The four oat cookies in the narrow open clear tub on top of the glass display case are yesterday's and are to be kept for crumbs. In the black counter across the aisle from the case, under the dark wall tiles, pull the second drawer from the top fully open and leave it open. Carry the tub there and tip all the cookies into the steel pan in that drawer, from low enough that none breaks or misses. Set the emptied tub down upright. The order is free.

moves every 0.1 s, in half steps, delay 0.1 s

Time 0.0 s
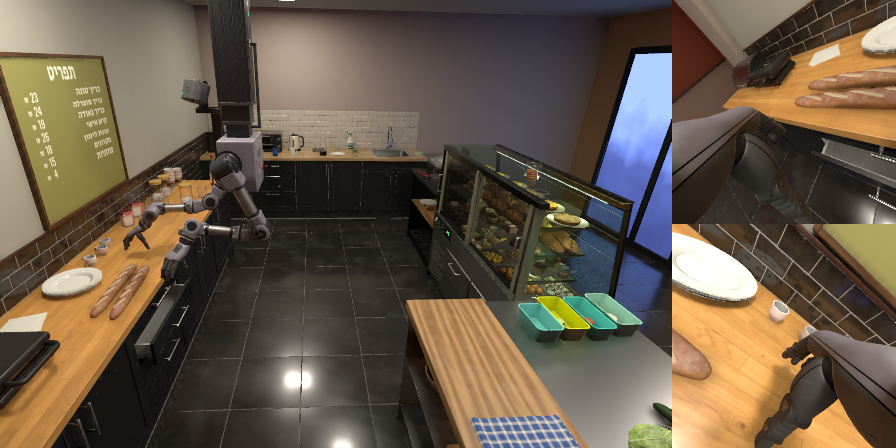C523 R229739712500600500400500495096t515488623i526605624m505606625r484606622l460602603e329682746 L318724623494600499554504584096t515512623i526395624m505394625r484394622l460398603e413688664

hold
R501498504500502502500t500503501i500497501m500496500r500496500l501497501 L495494497500498502500
R502494514498506502500t500507501i499493501m500493500r501493500l501495503 L491484494501498504500
R507488527497512507500t500510501i499490501m500490500r501490500l502493503 L481470487501494508500
R512484543498518511500t500511500i499490500m500489500r501490500l501494503 L470454479502490512500
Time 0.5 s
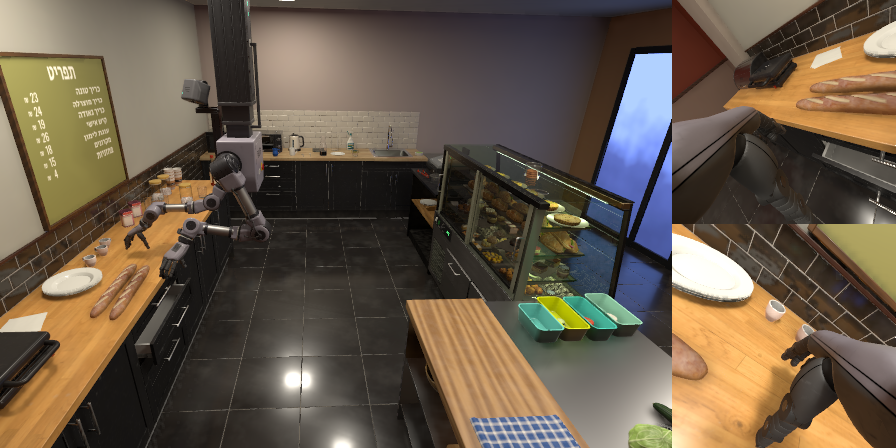C523 R229738714498600499400498499092t515493624i525600626m505601625r484601622l461598605e330682746 L316721622492600499553505585096t515512623i526395624m505394625r484394622l460398603e412689663

R518480558496524513500t500510500i499490500m500489500r501490500l501495502 L460438471503488516500
R523476569494530513500t500510500i499490500m500489500r501490500l501494502 L453428466503488518500
R530476578497532515500t500511500i499490500m500489500r501489500l502492502 L451424464503486518500
R538476585499532514500t500511500i499490500m500489500r501489500l502491501 L449420462502484520500
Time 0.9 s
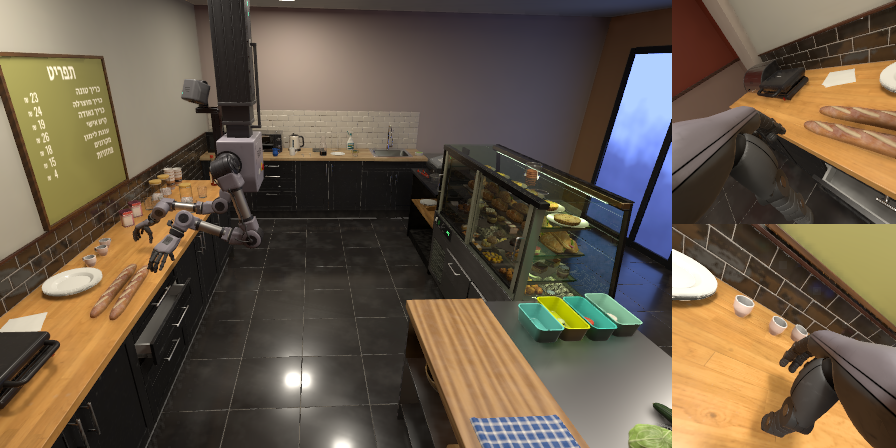C523 R233733728488599497402488519066t515506624i524586626m505587625r486588622l463590608e340688749 L307707616480598500544509590096t515512623i526395624m505394625r484394622l460398603e404692652

R546478587501530514500t500511500i499490500m500489500r501489500l502490501 L449420462502484522500
R550482585501528514500t500510500i499490500m500490500r501490500l502490500 L451424466504486520500
R553484582500526512500t500508500i500495500m500495500r500495500l501495500 L451422464504486520500
R557484581502526512500t500502500i500496500m500496500r500496500l501495500 L449422462504486520500
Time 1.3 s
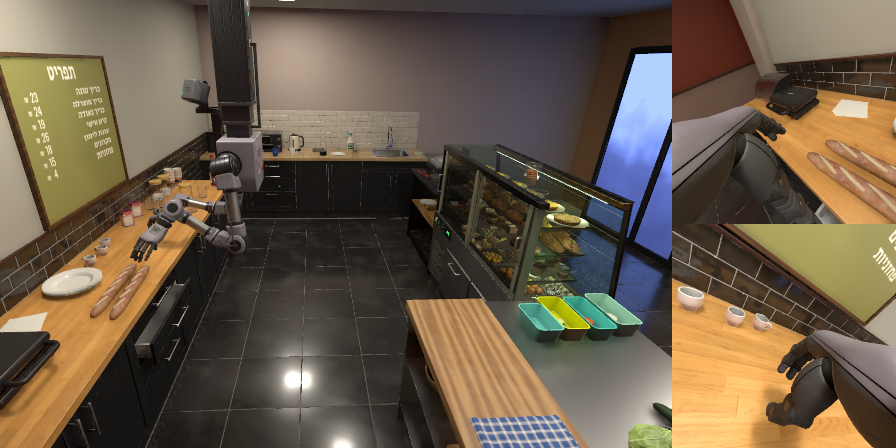C523 R244728746476597501411478540040t515519624i523574626m505574625r487574622l466577609e355694756 L295690608465594500531512594096t515512623i526395624m505394625r484394622l460398603e390693636

R562484582504524511500t500499500m500499500l501495500 L447420463502484520500
R565486578504522509500t500504499i500495499m500497499l501496500 L449422462502484520500
R567486577506522509500t500501500i500499500m500499500l500499500 L449424466504486520500
R568488573508520509500t500503500i500499500l500499500 L451424464504486520500
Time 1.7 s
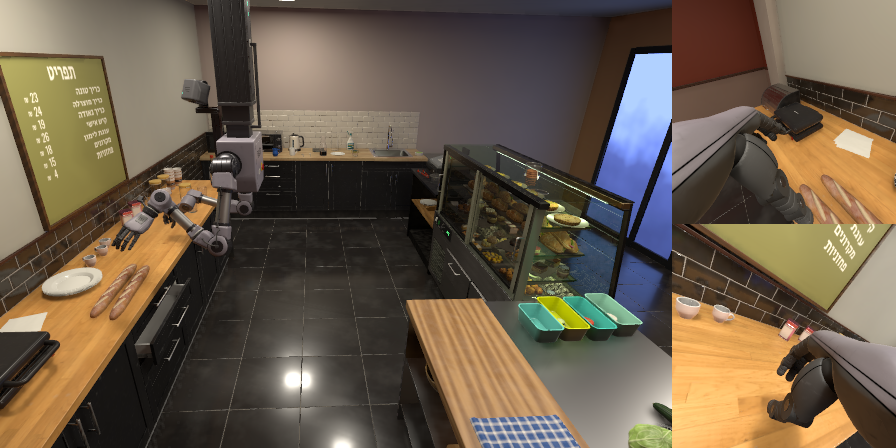C523 R258724764469595508422470554033t515522624i523570625m505571625r487572622l467573609e371696765 L282672600451587498518513598096t515512623i526395624m505394625r484394622l460398603e373690622

R570488571508518509500t500500501i500502500m500501500 L451424464502484520500
R572488570508516509500 L449424466502484520500
R573488568510514508500t500499500i500501500 L449424466504484522500
R575488566509512506500 L449422464504484522500
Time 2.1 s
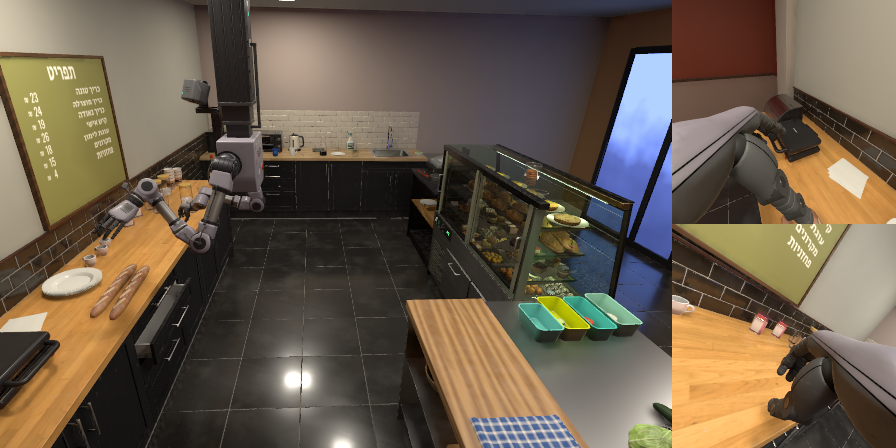C523 R273721780464592517432461562034t515523625i523571625m505571625r487571622l467572609e386695777 L271654592439579494505512599096t515512623i526395624m505394625r484394622l460398603e356684616

R575488566511510506500 L449422462502486520500
R575488566513508506500 L447424465502486520500
R576490564513506506500 L449424466502484522500
R577488565515504503500 L449422466504484522500
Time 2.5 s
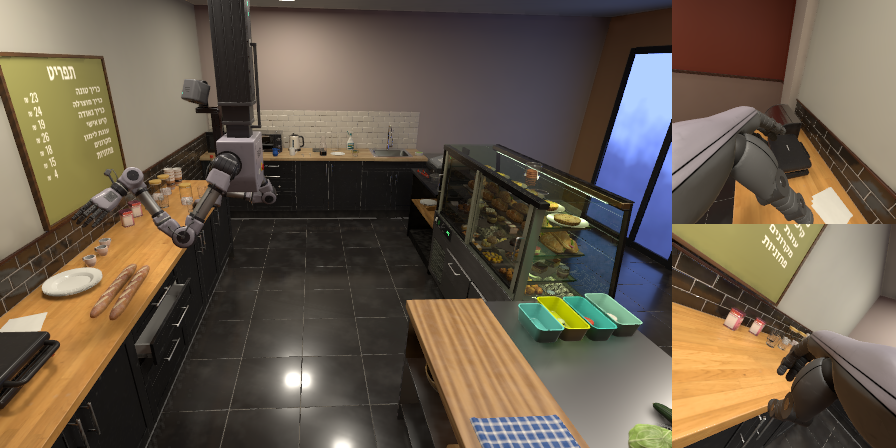C523 R291718794460588527438453563034t515522624i523571625m505571625r487571622l467572609e402687793 L258637584428568488492509599096t515512623i526395624m505394625r484394622l460398603e339676614

R568488561515500503500 L449426466504484520500
R559488556515498503500 L447422465502484520500
R542490543513498502500 L452430470502486520500
R527492528508498501500 L459438473501488518500
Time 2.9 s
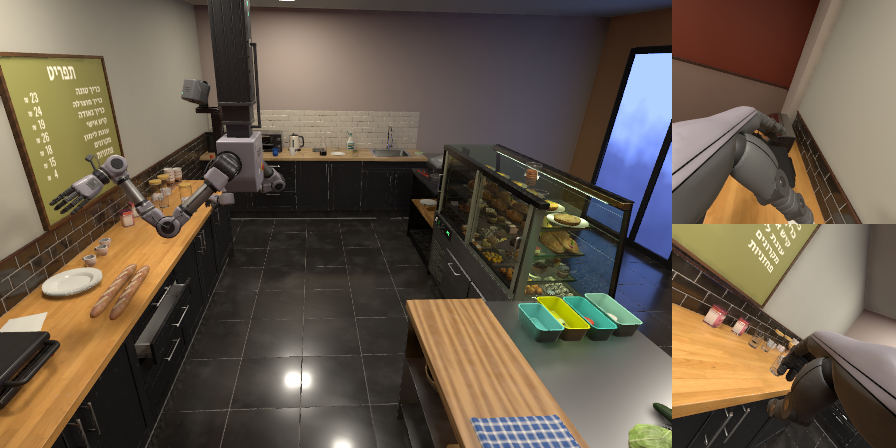C523 R305715808458583536440444557035t515522624i523571625m505571625r487571622l467572609e412672812 L247619576420557481480503598096t515512623i526395624m505394625r484394622l460398603e323665617

R515496516 L467454477501490514500
L477470486501492508500
L489484494501496504500
R500502500502500500500 L495492497
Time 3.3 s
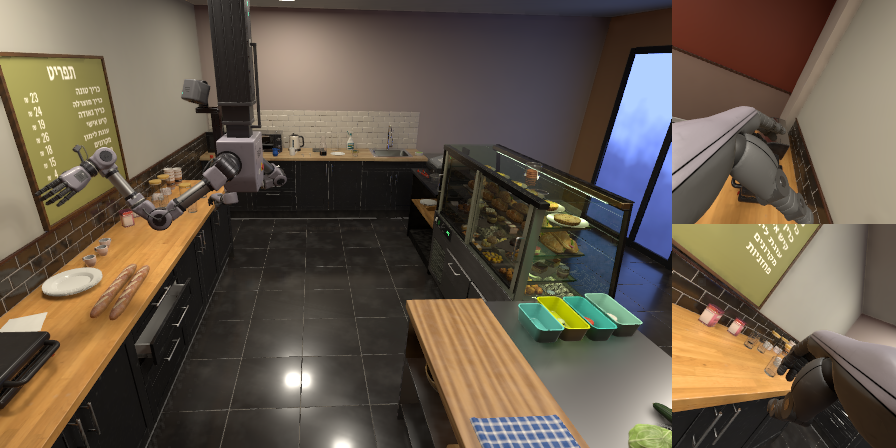C523 R308714810457582538439443555035t515522624i523571625m505571625r487571622l467572609e414666818 L240610572417551477473500596096t515512623i526395624m505394625r484394622l460398603e314656620

hold
R500500500
hold
B499501501
B498502505
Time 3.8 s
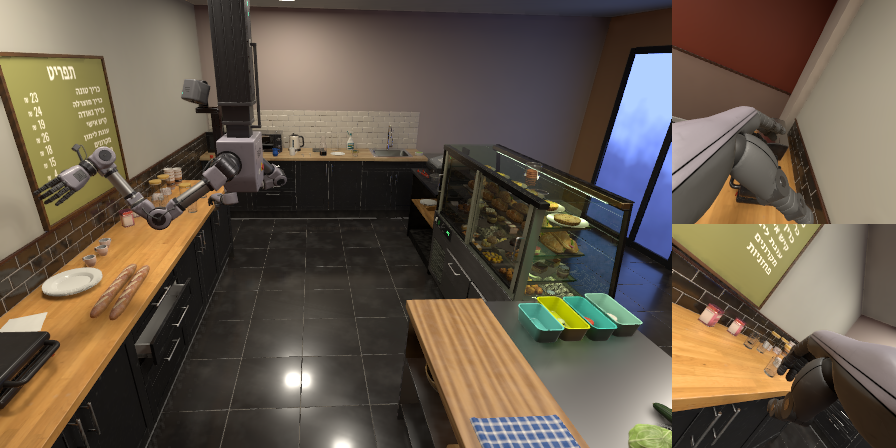C523 R308714810457582539439442555035t515522624i523571625m505571625r487571622l467572609e414666818 L240610572417550477473500596096t515512623i526395624m505394625r484394622l460398603e313656620

B496504509
B493506514
B490509519
B488511523
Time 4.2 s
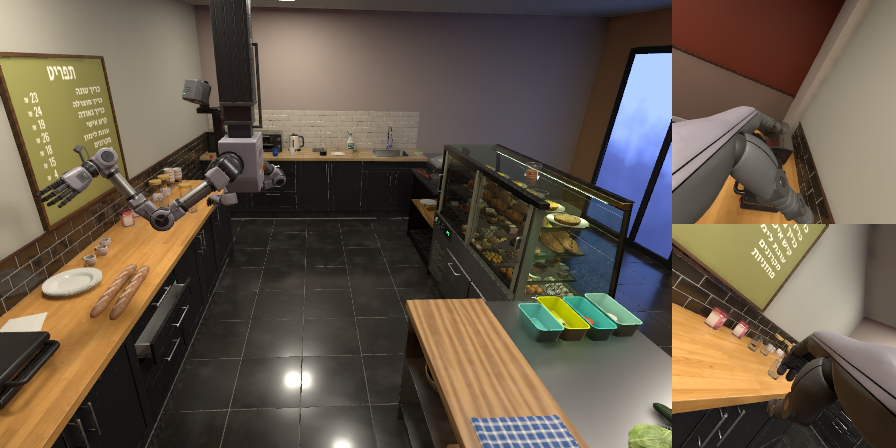C523 R307714806456582537437442553035t515522624i523571625m505571625r487571622l467572609e413666817 L247610565418550474470500595096t515512623i526395624m505394625r484394622l460398603e318656617

B487512527
B485514532
B482516537
B479518541
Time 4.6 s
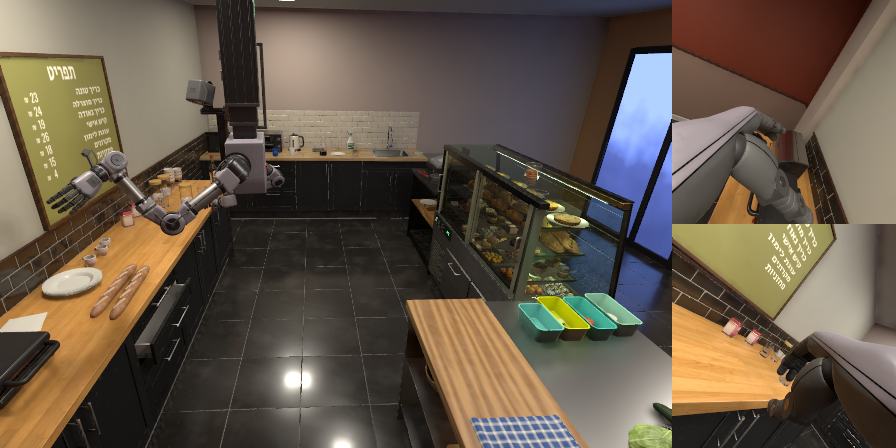C523 R305714793453582533433442547035t515522624i523571625m505571625r487571622l467572609e410666814 L267610548420550467461500592096t515512623i526395624m505394625r484394622l460398603e332656606

B478519544
B476521548
B473523552
B471524556
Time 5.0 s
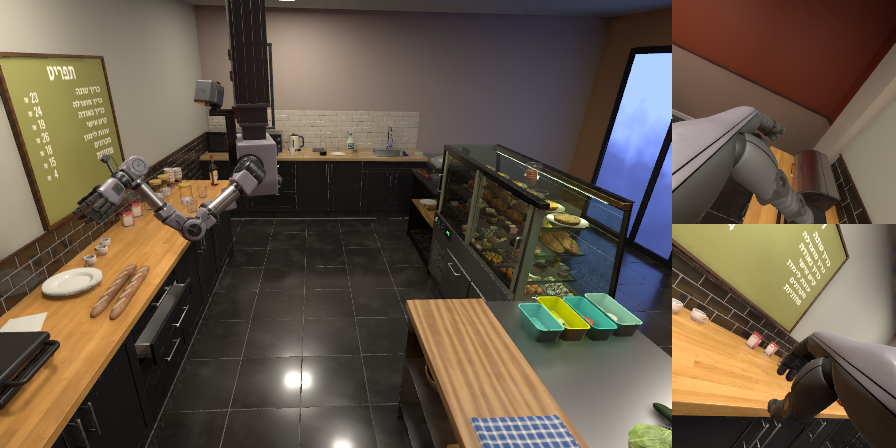C523 R305714773449582526427443537035t515522624i523571625m505571625r487571622l467572609e407666808 L302609525426550456449500586096t515512623i526395624m505394625r484394622l460398603e357656592

B469526560
B469527562
B467528565
B465530570
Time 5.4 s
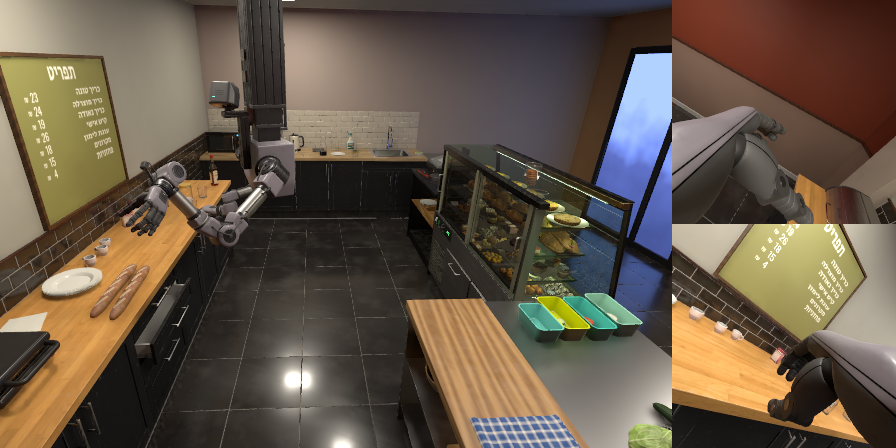C523 R310714747445582516421442523035t515522624i523571625m505571625r487571622l467572609e403666801 L353609503435550443434500575096t515512623i526395624m505394625r484394622l460398603e393656579

B464530570
B462531575
B460532577
B460533578
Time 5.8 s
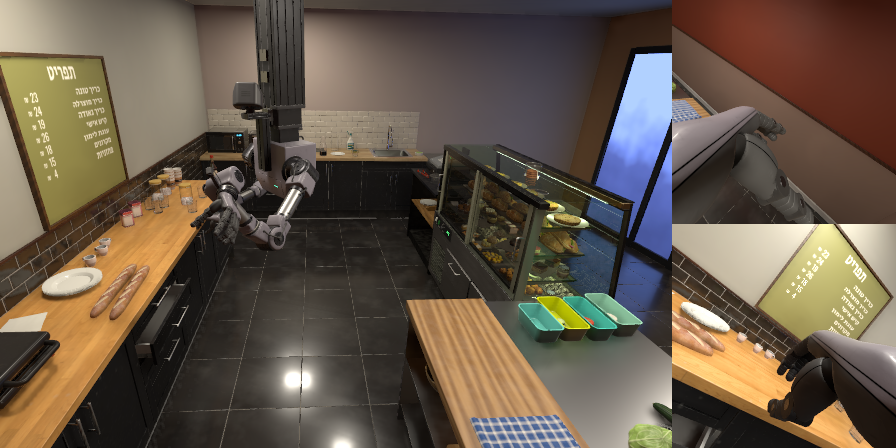C523 R322715718443582504418443505035t515522624i523571625m505571625r487571622l467572609e400666791 L418609489449550430419500559096t515512623i526395624m505394625r484394622l460398603e439656572

B458535581
B457535582
B457535582
B457535585
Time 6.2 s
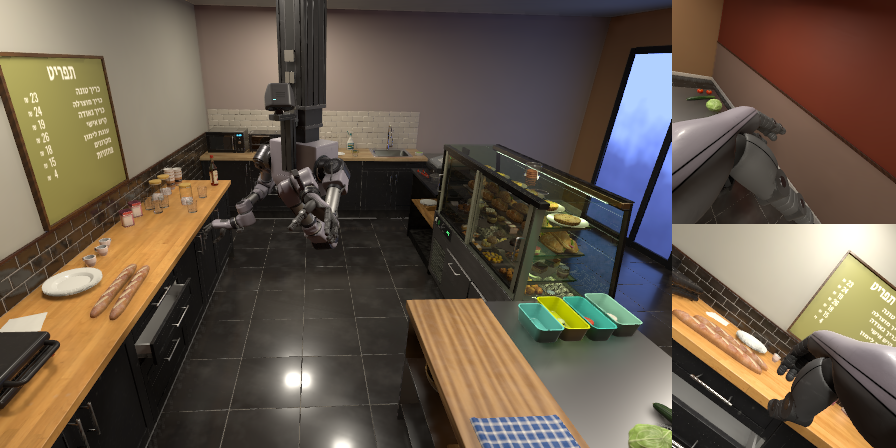C523 R342714689443582490420442485035t515522624i523571625m505571625r487571622l467572609e400666779 L491609490468550420407500537096t515512623i526395624m505394625r484394622l460398603e491656577

B457535584
B455536586
B455536586
B455536587
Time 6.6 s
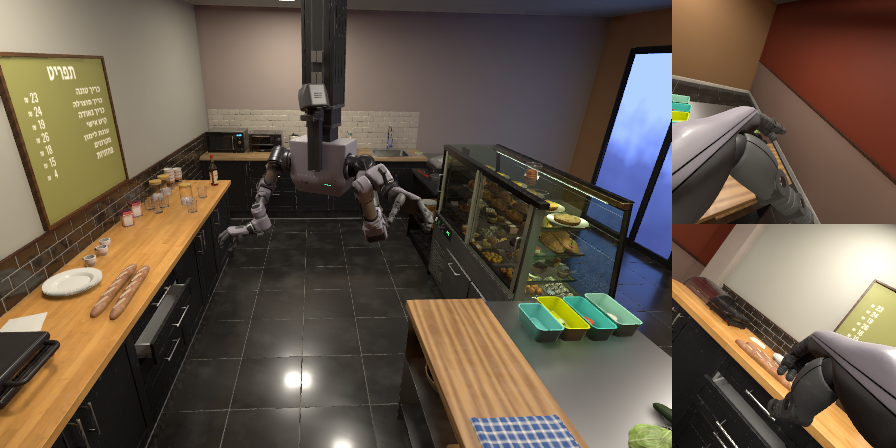C523 R370714664448582475426443464035t515522624i523571625m505571625r487571622l467572609e403666767 L566609512490550414401500511096t515512623i526395624m505394625r484394622l460398603e543656595

B457535584
B456536585
B456535584
B457535584
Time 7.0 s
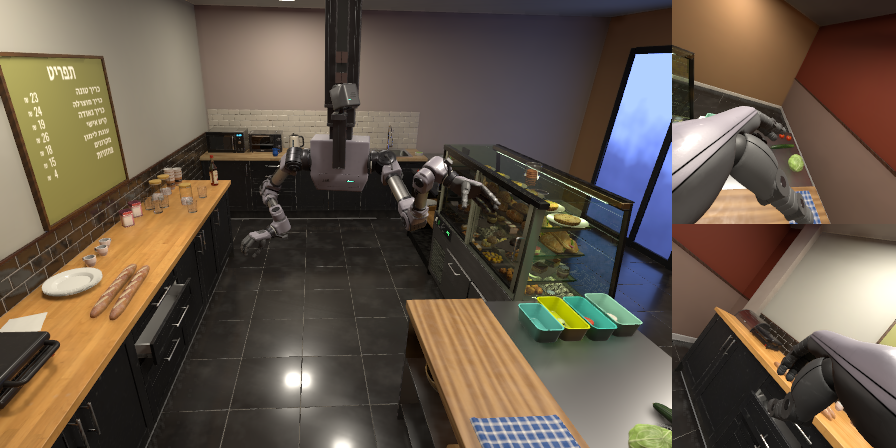C523 R404714649456582463438443446035t515522624i523571625m505571625r487571622l467572609e409666756 L633609552513550414401500485096t515512623i526395624m505394625r484394622l460398603e589656627

B457535583
B458535582
B459534580
B460533578
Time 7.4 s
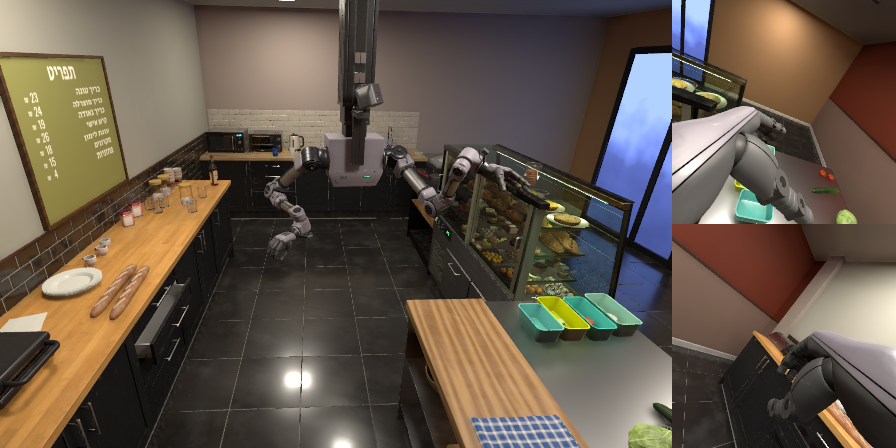C523 R440715642467582453454443432035t515522624i523571625m505571625r487571622l467572609e417666747 L685609607534550420408500461096t515512623i526395624m505394625r484394622l460398603e624656668

B461532575
B463530572
B464529571
B465529568
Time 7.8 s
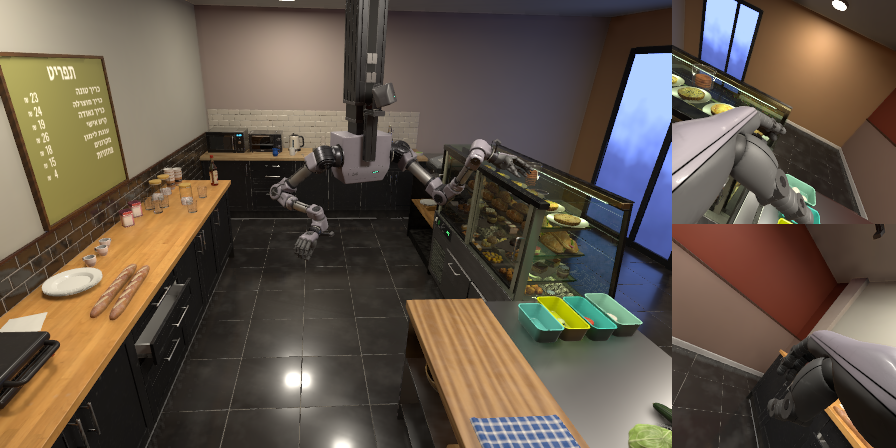C523 R472714644479582446471442424035t515522624i523571625m505571625r487571622l467572609e427666742 L719609666551550430420500441096t515512623i526395624m505394625r484394622l460398603e646656712

B467528564
B469527562
B471525558
B472524556
